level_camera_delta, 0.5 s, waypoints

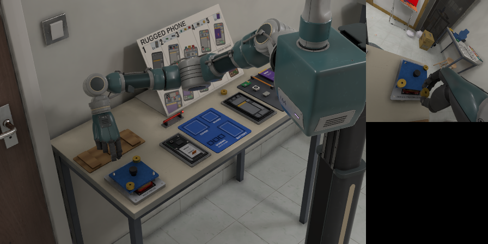R -242 1115 1340, 1 100 1, 32 1 -95, 18, tips 14 29 124, 24 61 126, 6 62 125, -10 43 56, -22 42 51. Base. Camera 1205, -1 60 80, 100 2 0

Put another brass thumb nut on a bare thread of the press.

R497502463500467500485t502512497i499494498m500495498r501499500l500500500 B500500500
